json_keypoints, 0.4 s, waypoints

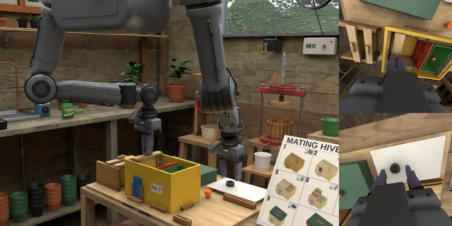R 492 -112 872, 14 -1 -99, -10 -100 0, 54. L 270 113 972, 1 1 -100, -9 -100 -1, 7. Base. Camera -721 -776 1338, 77 61 -17, 62 -78 1
{"right": {"points": [475.5, -110.9, 990.8, 495.5, -75.3, 872.0, 488.3, -149.3, 871.9]}, "left": {"points": [269.1, 112.6, 1091.7, 268.5, 99.9, 971.6, 271.1, 126.5, 971.8]}, "base": [0.0, 0.0, 0.000]}

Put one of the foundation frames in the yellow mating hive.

{"right": {"points": [475.5, -110.8, 990.8, 495.5, -75.2, 872.0, 488.3, -149.2, 871.9]}, "left": {"points": [268.9, 112.4, 1060.7, 269.0, 102.9, 940.7, 270.9, 122.8, 940.8]}}
